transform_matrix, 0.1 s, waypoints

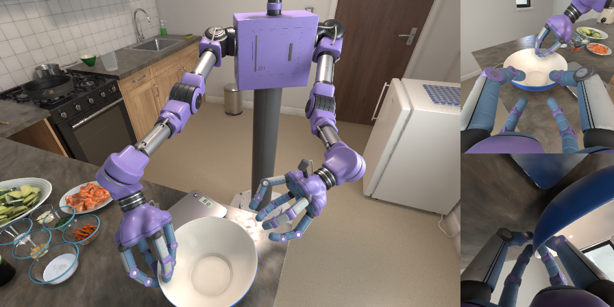R 898 -438 991, 55 30 -78, 51 63 59, 15, tips 0 -23 179, 9 -1 179, -1 12 179, -21 -1 179. L 809 -172 1051, 34 -88 -34, -57 -48 67, 74, tips 0 47 179, 46 0 179, 0 -46 179, -46 0 179. Camera 1195 -275 1579, -79 4 -61, 8 100 -4
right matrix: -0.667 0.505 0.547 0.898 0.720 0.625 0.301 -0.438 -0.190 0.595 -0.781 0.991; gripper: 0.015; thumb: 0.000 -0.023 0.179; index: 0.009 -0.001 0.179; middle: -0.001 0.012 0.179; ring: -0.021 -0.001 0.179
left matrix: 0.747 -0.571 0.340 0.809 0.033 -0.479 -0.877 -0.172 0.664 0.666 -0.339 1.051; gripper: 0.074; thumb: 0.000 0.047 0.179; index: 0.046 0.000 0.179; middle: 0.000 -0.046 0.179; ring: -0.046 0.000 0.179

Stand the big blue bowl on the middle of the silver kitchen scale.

right matrix: -0.665 0.508 0.547 0.900 0.722 0.623 0.300 -0.431 -0.188 0.594 -0.782 0.991; gripper: 0.000; thumb: 0.000 0.002 0.164; index: -0.023 0.000 0.153; middle: 0.000 -0.022 0.154; ring: 0.013 0.000 0.156
left matrix: 0.748 -0.570 0.341 0.809 0.037 -0.476 -0.878 -0.171 0.663 0.669 -0.335 1.051; index: 0.047 0.000 0.179; middle: 0.000 -0.047 0.179; ring: -0.047 0.000 0.179
